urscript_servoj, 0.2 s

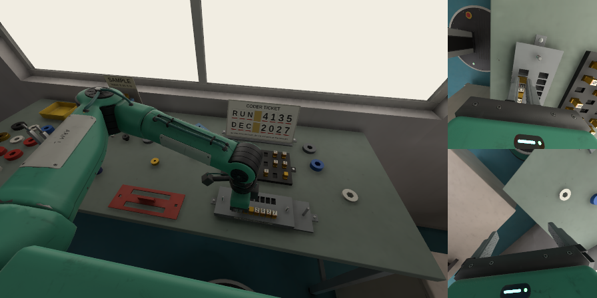R joints 99 91 -83 110 -85 106 -124, 428 -549 231, -1 -1 -100, 58 81 -1, 110. L joints 88 20 -101 122 82 -81 12, 395 7 51, 0 0 -100, 100 -1 0, 15. Torso joints 626. Base. Camera 134 11 569, 69 12 -72, 17 -99 0
servoj([1.7325, 1.5825, -1.4467, 1.9229, -1.4775, 1.8435, -2.1663]) # right
rq_move(0) # right
servoj([1.5331, 0.3544, -1.7561, 2.1317, 1.4291, -1.4210, 0.2090]) # left
rq_move(220) # left
set_torso([0.626])
set_base([0.000, 0.000, 0.0000])

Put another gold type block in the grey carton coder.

servoj([1.5257, 0.3544, -1.7625, 2.1274, 1.4184, -1.4165, 0.2066]) # left
rq_move(234) # left
set_base([0.000, 0.000, -0.0003])
